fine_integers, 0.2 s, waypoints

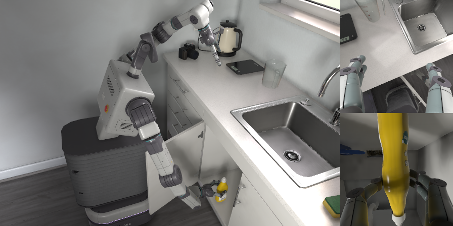R 641 -331 308, 98 -1 -21, 1 100 -1, 42, tips 0 -29 145, 12 31 147, -12 30 146. L 596 -133 1168, 46 -20 -86, -42 -91 -2, 126, tips 0 75 145, 12 -74 147, -12 -74 147. Camera -73 -1208 1736, 28 75 -60, 94 -35 1
64132,-33060,30771,60,17802,-128,4237,0,-2905,14504,1151,3081,14651,-1152,3002,14625,59582,-13260,116836,28748,-6371,7826,12610,0,7514,14545,1151,-7404,14655,-1151,-7405,14655

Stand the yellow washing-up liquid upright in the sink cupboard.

64336,-33031,30099,87,17856,-144,2747,0,-93,13402,1151,451,13849,-1151,469,13831,59558,-13255,116832,28746,-6372,7825,12610,0,7514,14545,1151,-7404,14655,-1152,-7405,14655
